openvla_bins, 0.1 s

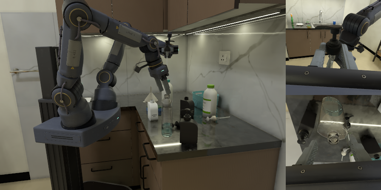R 102 -23 903, 35 88 32, -34 -20 92, 65. L 124 -230 968, -16 22 -96, -99 -1 16, 30. Base. Camera 411, -3 -97 -22

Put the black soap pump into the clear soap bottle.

113 122 126 128 149 138 151 125 131 110 128 129 128 0 128 128 128
